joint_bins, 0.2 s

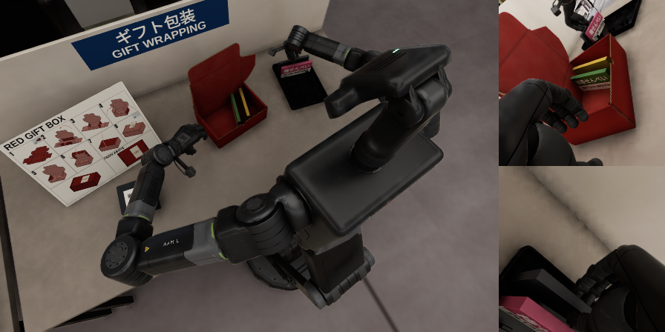R joints 53 37 -59 63 29 -69 41, 587 -383 841, -20 -23 -95, 94 -33 -12, 10, tips 14 34 125, 21 58 126, 4 59 126, -13 59 122, -27 60 109. L joints 44 63 -66 103 108 -33 -58, 428 192 905, 18 -24 -95, -33 90 -29, 45, tips 15 -17 124, 21 -77 125, 4 -77 125, -13 -78 122, -27 -79 109. Torso joints 369. Base. Camera -60 317 1818, 31 -23 -92, -57 -82 1

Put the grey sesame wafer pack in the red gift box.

128 128 128 128 128 128 128 0 129 132 126 128 126 127 128 129 128 128 124 128 128 125 128 128 128 128 128 128 128 128 121 128 128 128 128 128 128 128 128 128 128 128 128 128 128 128 128 128 128 128
